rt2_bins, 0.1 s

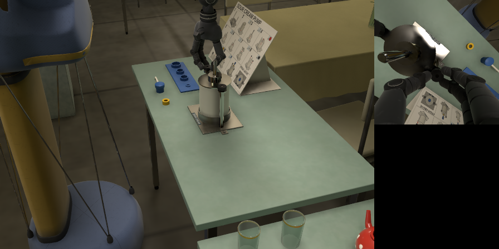R 597 -82 187, -1 1 -100, -69 73 1, 18, tips 0 -23 176, 15 19 178, -15 17 177. Base. Camera 336 -1520 876, 10 83 -55, 99 -14 -3

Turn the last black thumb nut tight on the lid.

0 128 128 128 128 128 91 249 128 128 128 128 128 128 128 128 128 128 128 128
